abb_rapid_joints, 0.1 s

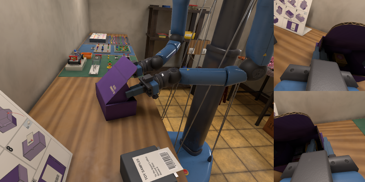R joints -30 -24 105 -78 -39 88, 466 -154 116, 96 -16 -24, -18 -98 -4, 30. L joints -38 -14 98 -73 -32 81, 499 31 114, 96 -11 -24, -10 -99 3, 6. Torso joints 756. Base. Camera 773 532 441, -47 -74 -48, -86 50 7
T_ROB_R: MoveAbsJ [-29.6,-23.5,105.3,-77.8,-38.9,87.8], vmax, fine, tool0;
T_ROB_R: g_MoveTo 29.9;
T_ROB_L: MoveAbsJ [-38.3,-14.0,98.0,-73.0,-32.5,80.7], vmax, fine, tool0;
T_ROB_L: g_MoveTo 6.2;
Set_torso [755.8];
Set_base [0.0,0.0,0.0];

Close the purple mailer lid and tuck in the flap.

T_ROB_R: MoveAbsJ [-38.3,-29.0,111.1,-77.8,-47.3,89.1], vmax, fine, tool0;
T_ROB_L: MoveAbsJ [-38.4,-14.0,97.9,-72.9,-32.6,80.7], vmax, fine, tool0;
T_ROB_L: g_MoveTo 0.0;
Set_base [-0.1,0.0,0.0];
